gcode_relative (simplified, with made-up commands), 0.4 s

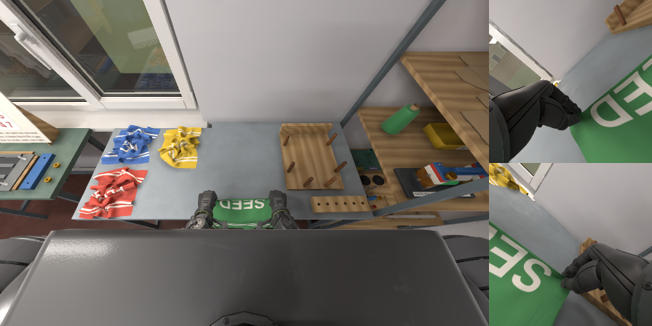R 312 -116 68, 30 0 -95, 95 -1 30, 0, tips 12 29 105, 19 40 105, 6 40 105, -9 36 47, -18 36 42. L 312 133 66, 30 0 -95, -95 -1 -30, 0, tips 13 -31 105, 22 -39 105, 6 -39 105, -8 -36 47, -18 -35 42. Base. Head 0 62. Camera 114 1 762, 47 0 -88, 0 -100 0

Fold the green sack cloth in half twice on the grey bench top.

T1 G91 G1 X88.6 Y-6.6 Z-24.3 A-0.1 B10.6 C0.1 S0.0
T2 G91 G1 X88.9 Y-6.7 Z-24.5 A0.1 B10.3 C-0.1 S0.0
